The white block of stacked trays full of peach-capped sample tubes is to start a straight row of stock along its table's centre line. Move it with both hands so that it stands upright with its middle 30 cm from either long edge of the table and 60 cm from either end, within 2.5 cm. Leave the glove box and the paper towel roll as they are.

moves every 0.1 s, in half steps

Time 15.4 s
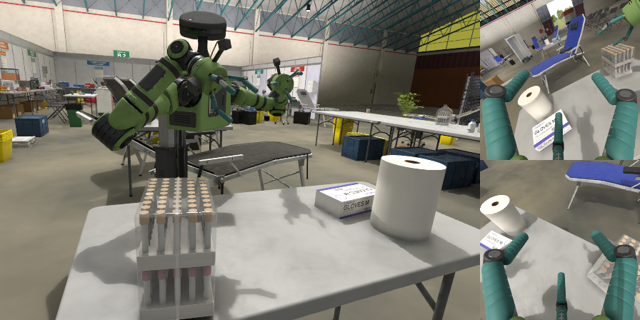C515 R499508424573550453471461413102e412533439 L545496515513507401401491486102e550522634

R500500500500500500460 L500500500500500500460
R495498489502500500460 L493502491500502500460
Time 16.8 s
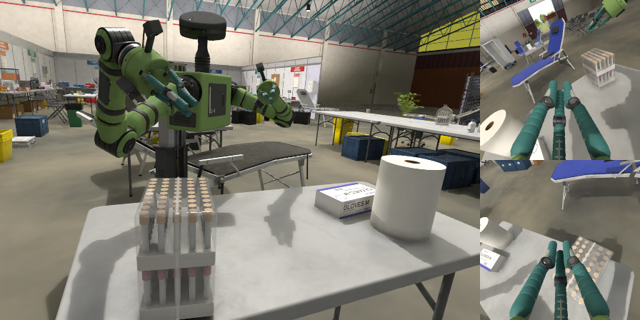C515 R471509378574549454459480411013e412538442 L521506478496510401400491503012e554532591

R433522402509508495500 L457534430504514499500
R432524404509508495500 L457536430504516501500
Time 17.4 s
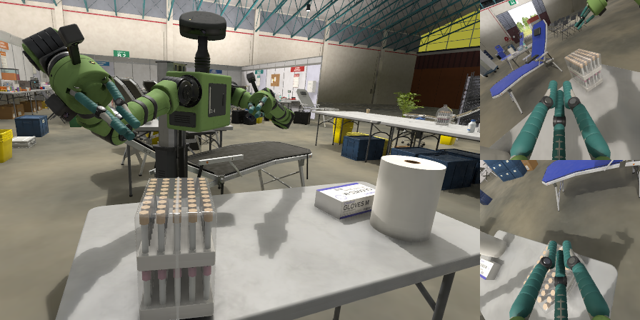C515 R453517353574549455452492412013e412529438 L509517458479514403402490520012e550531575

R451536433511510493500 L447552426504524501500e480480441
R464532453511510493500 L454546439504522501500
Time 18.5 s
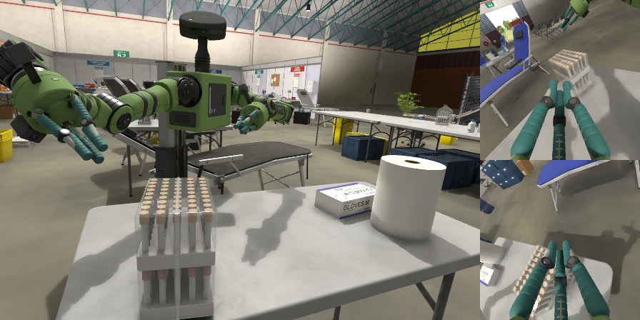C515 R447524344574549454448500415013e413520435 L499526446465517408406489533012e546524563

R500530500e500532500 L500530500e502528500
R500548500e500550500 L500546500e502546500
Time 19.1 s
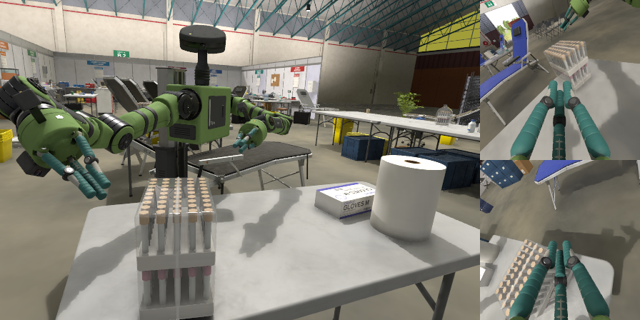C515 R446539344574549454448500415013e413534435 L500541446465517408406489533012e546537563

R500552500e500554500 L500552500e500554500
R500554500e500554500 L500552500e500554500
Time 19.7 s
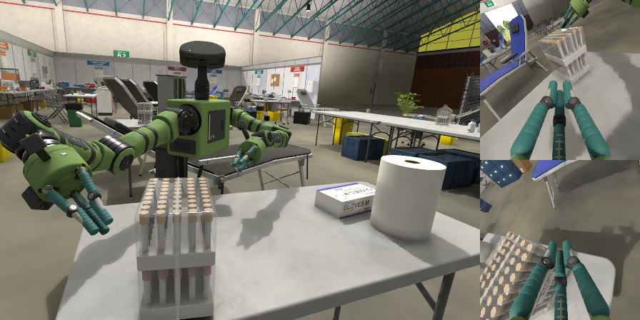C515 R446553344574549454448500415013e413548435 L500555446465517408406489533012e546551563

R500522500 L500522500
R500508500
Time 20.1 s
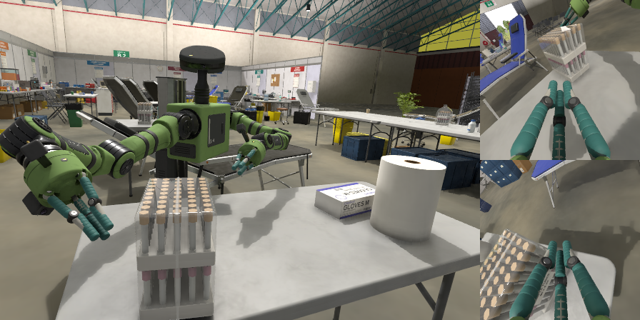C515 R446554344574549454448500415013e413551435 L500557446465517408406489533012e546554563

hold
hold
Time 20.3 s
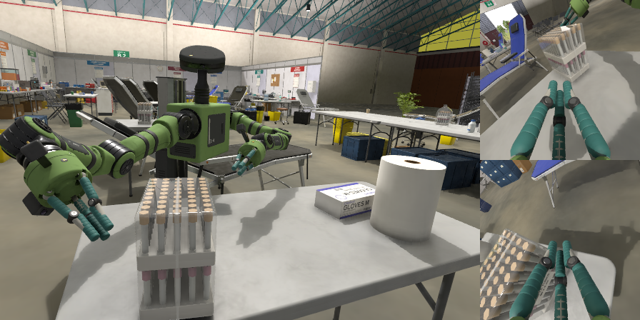C515 R447554344574549454448500415013e413551435 L500557446465517408406489533012e546554563

R509508495 L496504485
R516516488500502500500 L488508470
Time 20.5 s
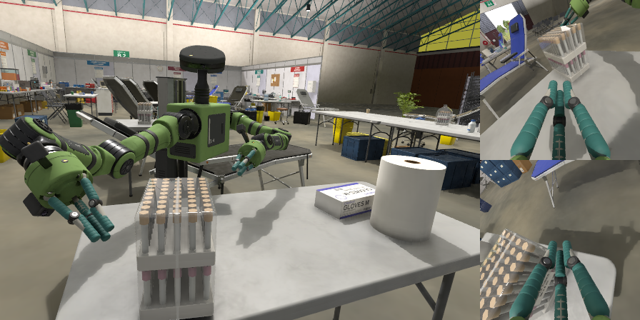C515 R447555344574549454448500415013e413551435 L499557445465517408406489533012e546554562

R528524484 L481512449e474480454
R532530484 L478514438e469474449
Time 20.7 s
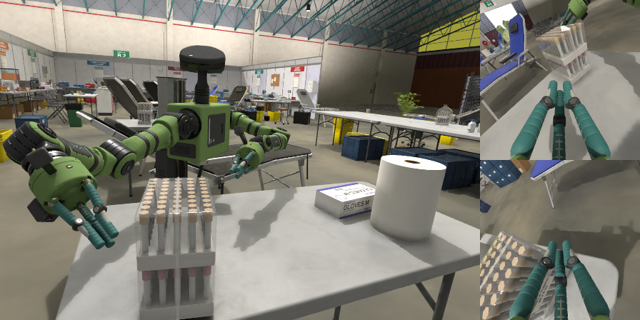C515 R450557342573550454447500415013e414551435 L497559440465517408406489533012e544553559

R540530491 L477514434498500498500
R540528499500502498500 L476512436
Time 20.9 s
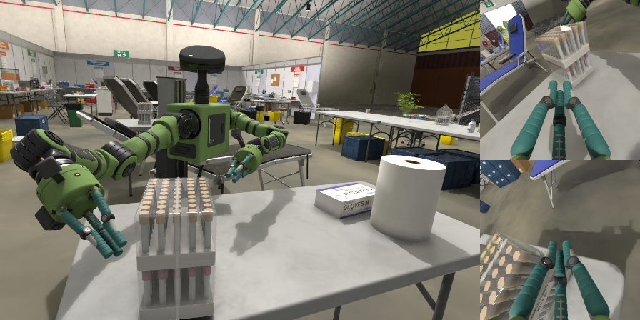C515 R452559342573550454447500415013e414552435 L496559436465517408406489533012e541550554

R535522507 L479510445
R527516510 L484506455500500500500
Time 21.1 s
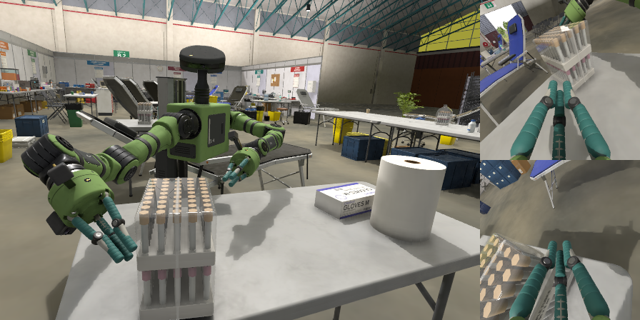C515 R457562342573549453446500416013e415555435 L493561429465517408406490534012e537548549

R517510510 L488504468
R514504514 L493502479
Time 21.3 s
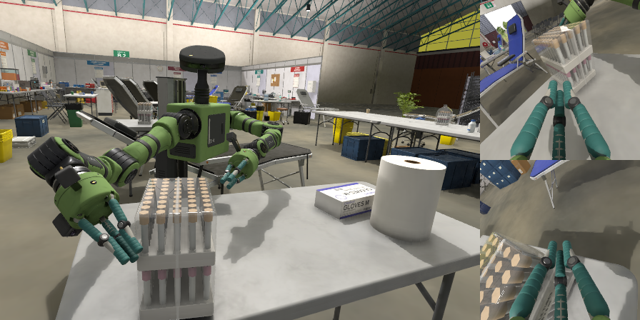C515 R458563343573549453446500416013e415557436 L492561426465517408406490534012e534545546

R513502522 L496500487
R516502530
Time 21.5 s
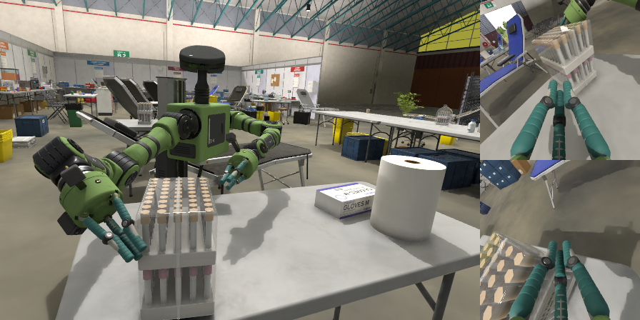C515 R459563345573549453446500416013e415560437 L492561425465517408406490534012e533544545

R517502537 L498500500
R517502539
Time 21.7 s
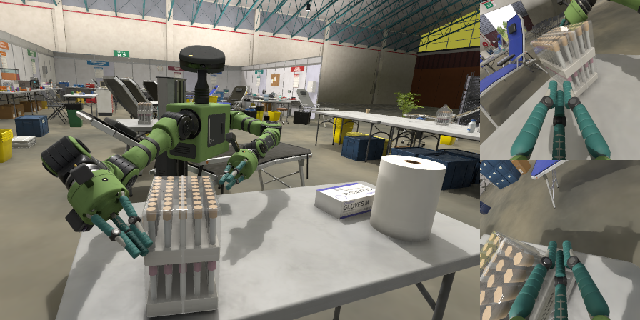C515 R460563347573549453446500416013e414563438 L492561425465517408406490534012e533544544

R517500539
R517500539 L500500500
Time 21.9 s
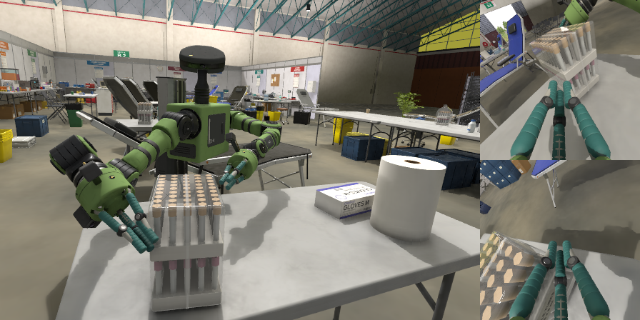C515 R462563352573549453446500416013e413566440 L492561425465517408406490534012e533545544

R517500537
R517500537
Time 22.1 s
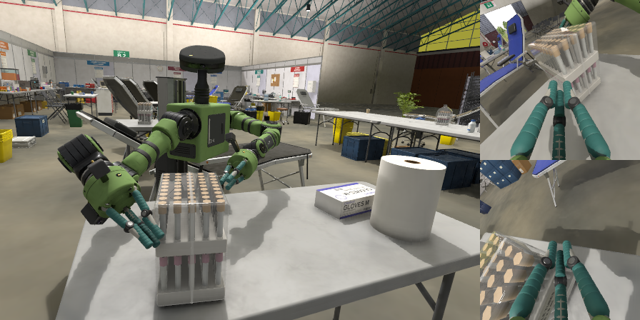C515 R463563355573549453446500416013e413569442 L492561425465517408406490534012e533545544

R515500536
R517500537
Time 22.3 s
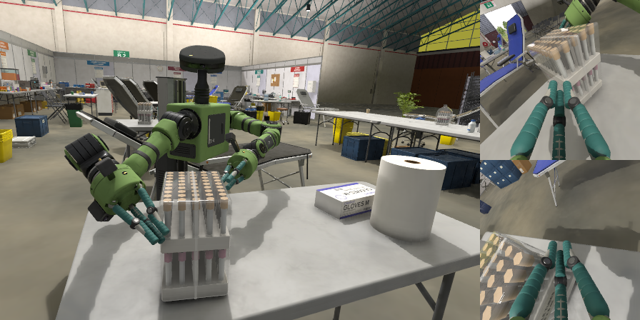C515 R465563358573549453446500416013e412571443 L492561425465517408406490534012e533545544

R517500537
R517500537
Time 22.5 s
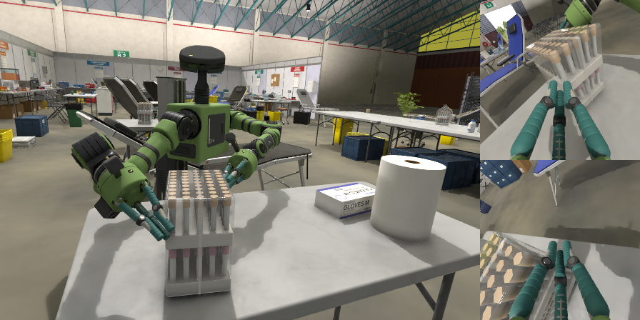C515 R466563361573549453446500416013e412573444 L492561425465517408406490534012e533545544

R515500536
R515500536
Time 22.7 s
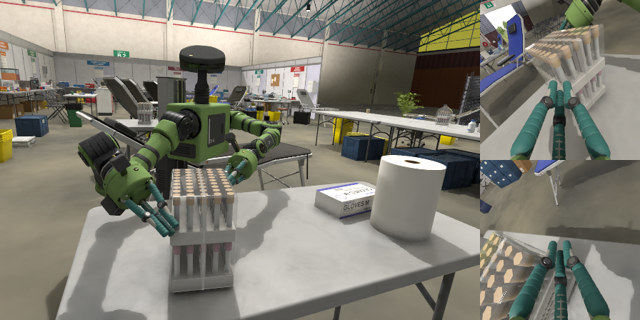C515 R467563364573549453446500416013e411575446 L492561425465517408406490534012e533545544

R514500530 L496498497
R513500522 L492496497
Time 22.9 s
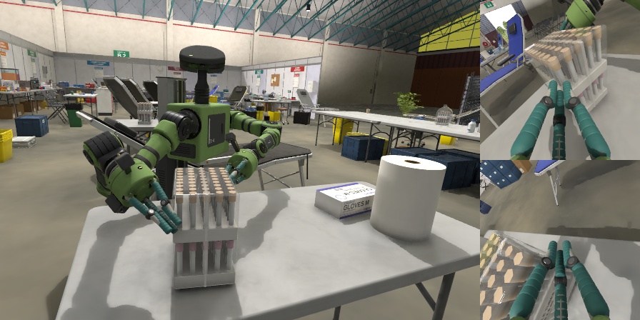C515 R468563366573549452445500416012e411577447 L492561426465517408406490533012e533545545

R512496516 L491492495
R510488514 L489484492
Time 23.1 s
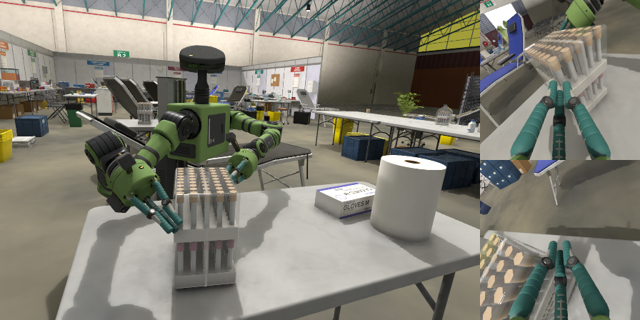C515 R469563367573549452445500417012e411577447 L492561426466518408406490533012e533545545

R510472514 L487468492
R508456513 L485454492
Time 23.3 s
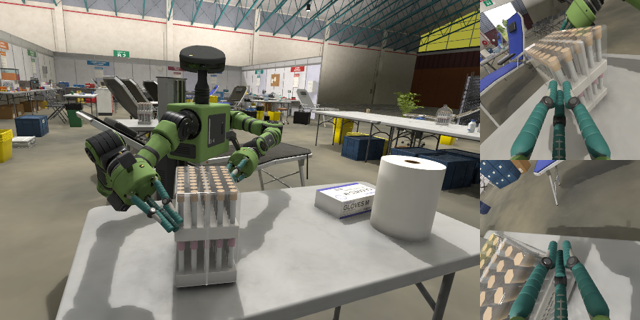C515 R469561366572550452445501417012e411577447 L492559426466518408406490533012e533544545

R508448515 L485448494
R506454515 L487454494
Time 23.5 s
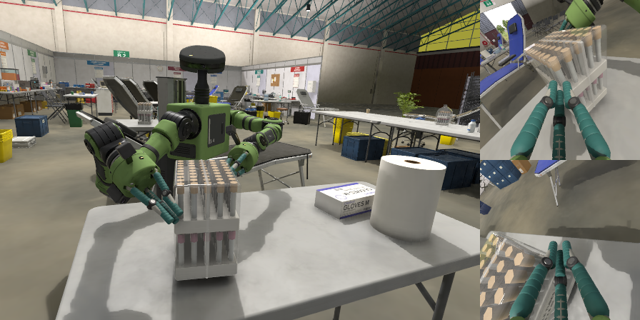C515 R469557367573550452445501417011e411574445 L492555426466518408406490533012e534540545

R508468515 L487468492
hold
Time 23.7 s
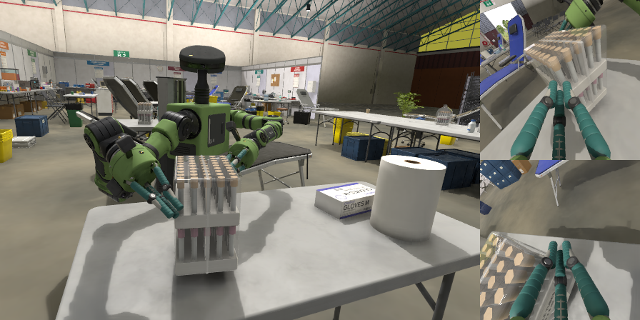C515 R469555367573550452445501417011e411573444 L492553426466518408406490533012e534538545

R506490513 L487490490
hold
hold
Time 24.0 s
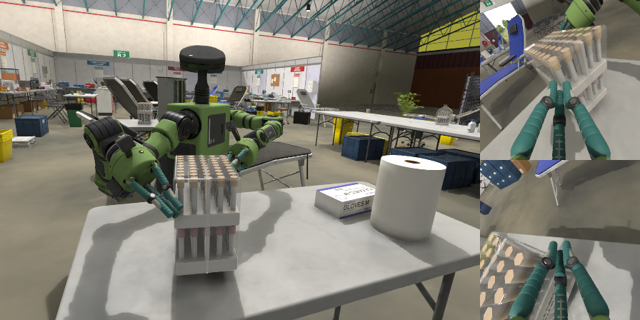C515 R469555367573550452445501417011e411572444 L492553426466518408406490533012e534537545

R519490523 L498490500
R532488531498494500500 L511488512498500502500
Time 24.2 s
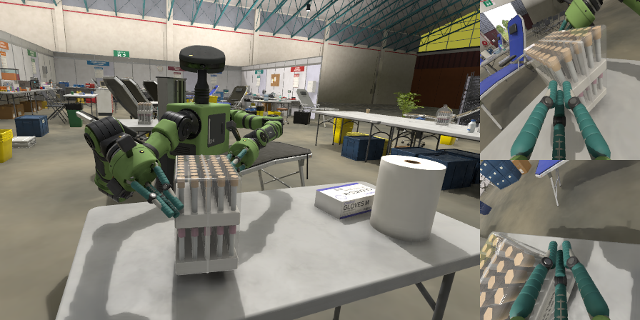C515 R470555367573549452445501417011e411573444 L493553426466518408406490533012e534537545

R554486548498492500500 L530486528498498502500
R569484560498490500500 L543486542498496502500e539526542
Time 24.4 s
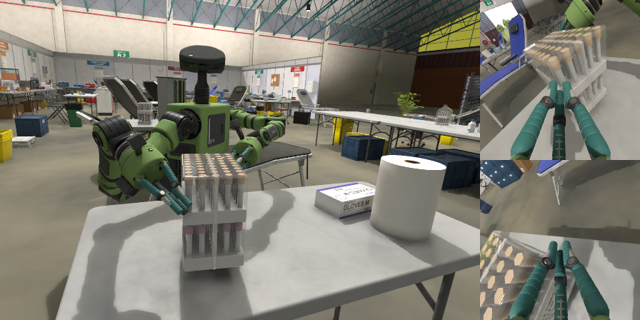C515 R474554370573550453446501416011e411573445 L496552430466518408406490532012e537538548

R585484572498490500500 L557486554498494502500
R596486580498490500500 L566486563496494501500
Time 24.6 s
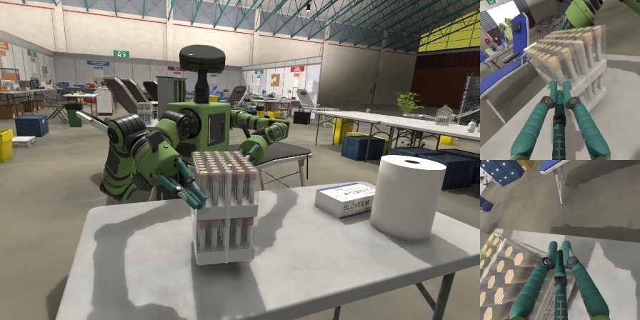C515 R481553376574550455447500415011e412573445 L502551435468519407405490530012e542541553

R602488584500490500500 L572488566496494501500
R603490587500490500500 L573488569496494499500
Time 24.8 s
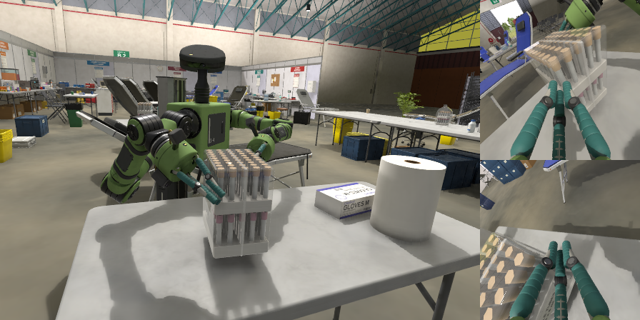C515 R490553382574550456449500414011e412573444 L510551442470518406405489528012e547542561

R603488587498488498500 L574488567498494500500
R603490587498488498500 L574490567498494500500
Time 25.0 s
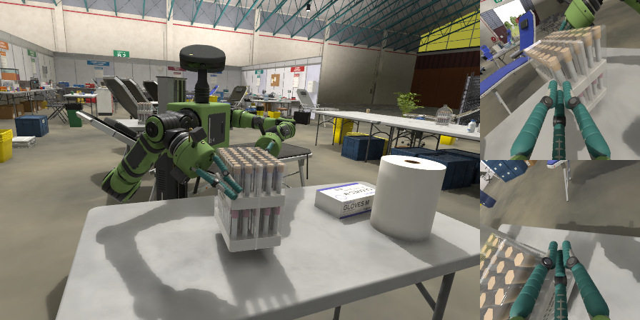C515 R498553388575550457451500413011e414572443 L517551449473518406404490526012e552541568

R601492586498488498500 L574492567
R601496588500488500500 L574494567498496502500
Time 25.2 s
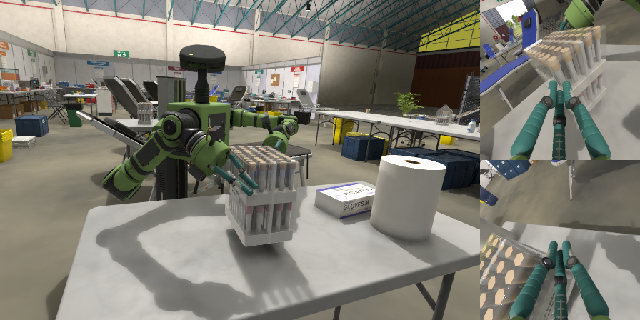C515 R507553395576550459453500412011e415570442 L524551456474518405404490524012e555538576

R601496588498488498500 L574496567498494500500
R601498588498488498500 L574498567498494500500
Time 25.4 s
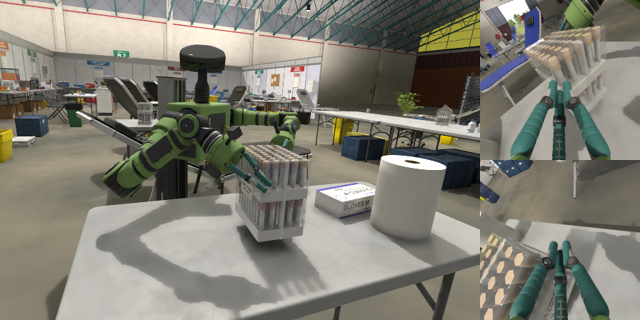C515 R516553401577550461455500411011e417567439 L531551463476518405403490522012e557535584

R599502588498488498500e535458468 L574502567498494500500
R595508586500488498500e542460469 L572506562498494500500
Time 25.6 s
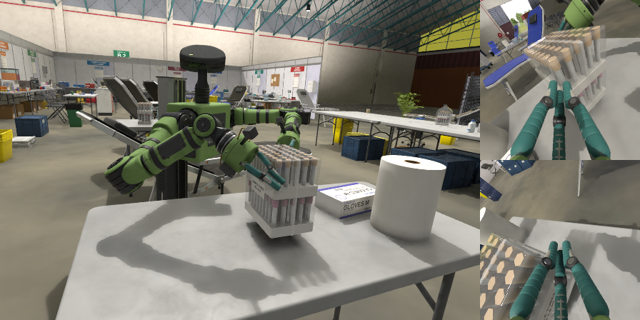C515 R525554408578550462457500410011e420563437 L539552470478518404403490520012e558530591

R584518578500490498500 L563514553e501468551
R572524566500490498500 L551522541498496500500e500480532
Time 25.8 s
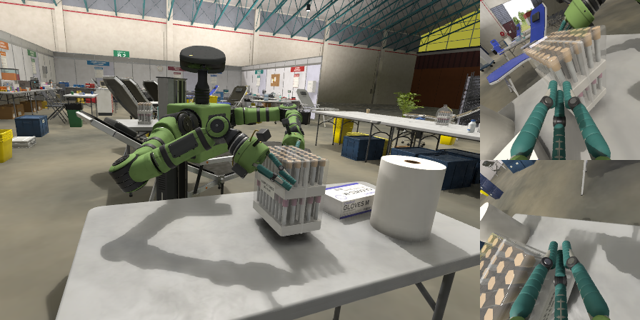C515 R532556413578550464458500409011e424561434 L545554475480518404402490518012e559527597

R548530549 L531528524e500498514
R529532536 L515530508e502514502
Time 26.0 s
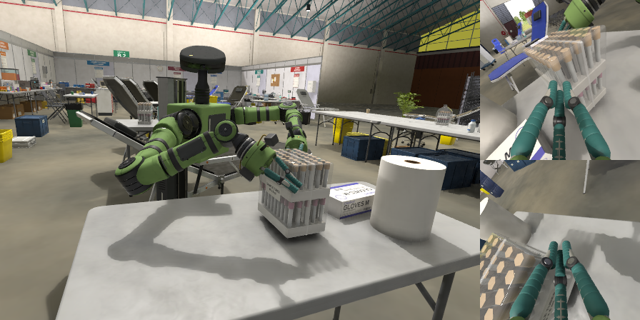C515 R536560416579550465459500409011e428562434 L548558478481518404402489517012e559526600

R513526524 L501522496e503522494
R506518519 L495514491e503522494
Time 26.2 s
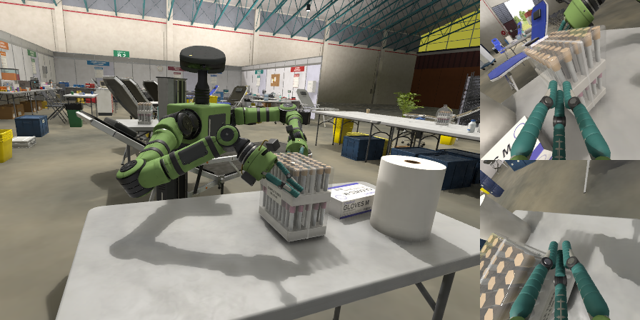C515 R537563417579550465459500409011e428564435 L549561479481518404402490517012e559528601

Le501514490
hold
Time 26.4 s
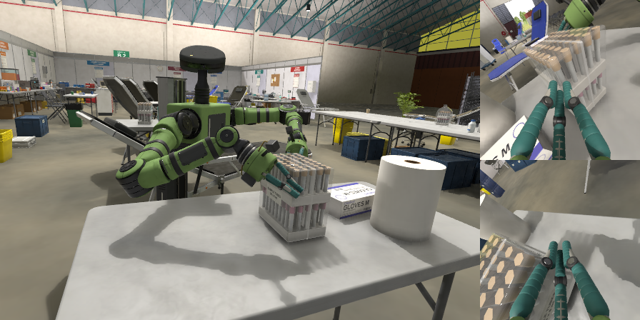C515 R537563417579550465459500409011e428565435 L549561479481518403402490517012e559529601

L494496487498500500500
hold
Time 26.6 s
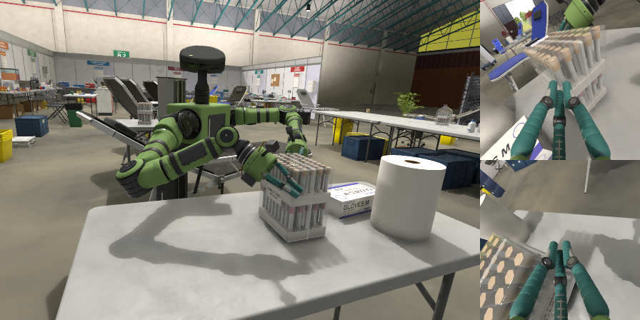C515 R536563417579550465460500409011e428565435 L549561479481518403402490517012e559529601

hold
hold
R500500498 L500498498
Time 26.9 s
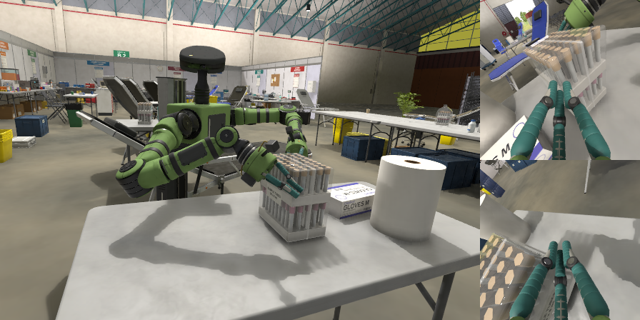C515 R536563417579550465460500409011e428565435 L549561479481518403402490517012e559530601

R494500483500496500509 L507500511498500500540e499488508
R485492478 L512496528498500500540e497480520
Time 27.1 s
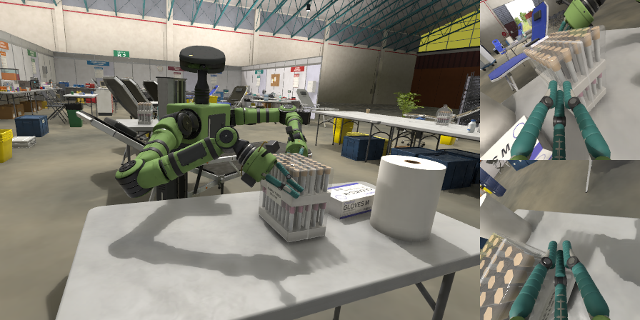C515 R536563416580550467461501408017e427564435 L549561479481517403402490518013e559529601

R473480478498500500540 L516494549500498500540
R455466490498502500540 L517484571500498500540
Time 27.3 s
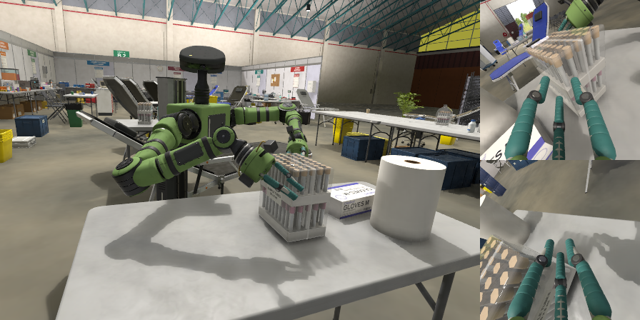C515 R535562414580550466461501408023e425563435 L550561482481517403402490517041e559527604

R437452500500502500540 L516478589500498500540
R426442508500502500540 L519474599500498500536
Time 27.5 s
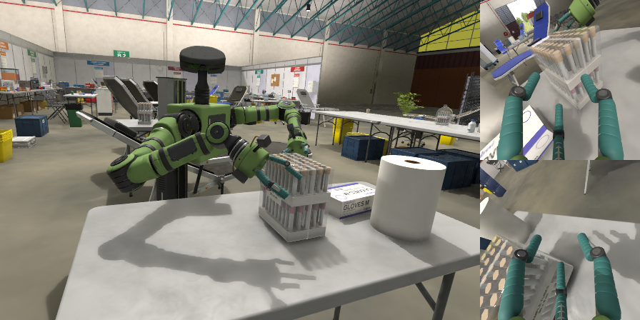C515 R531559414580549466461500408066e421561435 L552559488482517403402490516074e558525611

R423438514500502500532 L517472601500498500500
R427442514 L517474595e467448580
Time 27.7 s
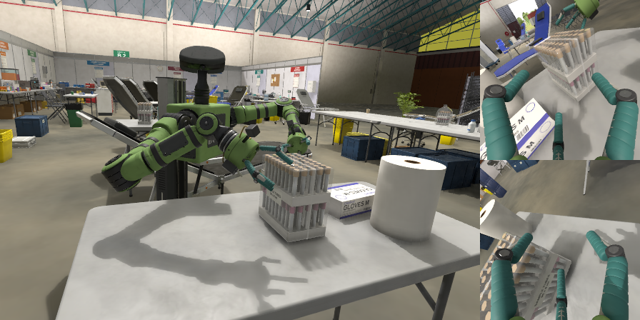C515 R522552415580549466460500408100e418562436 L554556500483517403402490515102e555521620

R433446515 L514476587500498500500e466458572
R446456513 L513480568e472474559
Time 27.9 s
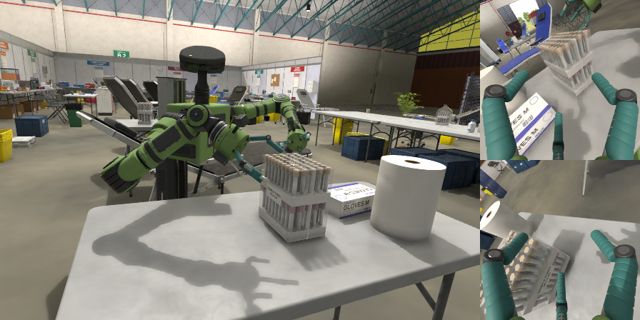C515 R518548416580549465460500408102e416564438 L555555506484517403402490515102e552517626

R458468510 L509486550e477490549
R477480505 L506492529e486496526
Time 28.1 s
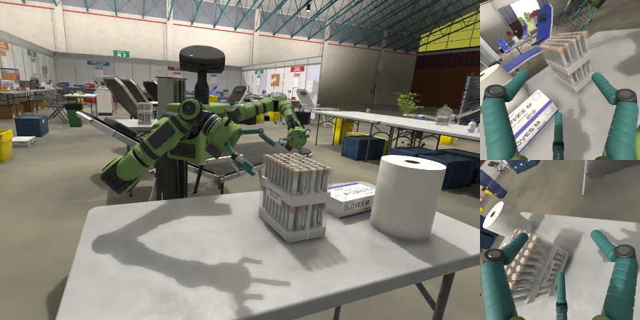C515 R512544418580549465460500408102e416564438 L556552513484516403401490514102e550516631

Le494498511
hold
